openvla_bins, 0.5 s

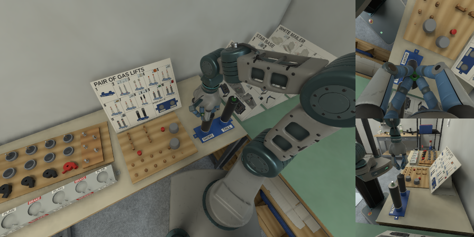R 110 -20 677, -1 55 84, -8 -83 55, 16, tips 0 -17 158, 17 0 158, 0 18 158, -18 0 157. Base. Head 1 57. Camera 785, 0 -55 -84

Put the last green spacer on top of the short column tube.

155 104 131 128 127 130 2 128 128 128 128 128 128 128 128 128 128 128 128 128 128 128 128 128
